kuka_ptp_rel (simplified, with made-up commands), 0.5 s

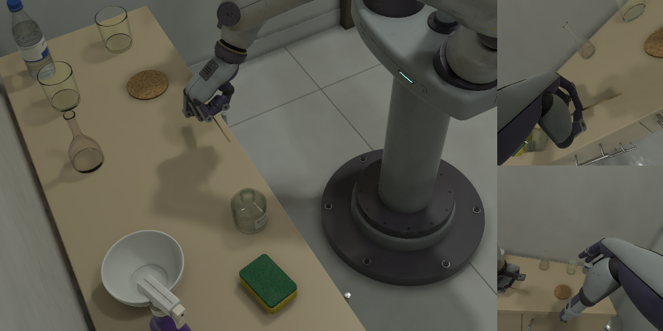R joints -14 -6 119 103 -19 -91, 463 -185 1104, 47 29 -84, 87 -30 38, 106, tips 16 -12 136, 28 115 137, 6 116 138, -18 116 134. L joints -19 49 75 121 -43 -125, 623 56 870, -3 13 -99, -100 -8 2, 0, tips 17 -42 113, 23 -55 114, 5 -32 78, -11 -28 70. Camera 906 966 1855, -23 -59 -77, -89 44 -7

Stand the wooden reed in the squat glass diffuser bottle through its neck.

L: PTP_REL {A1 -2.87, A2 -5.95, A3 2.75, A4 -13.33, A5 -4.04, A6 -5.67}
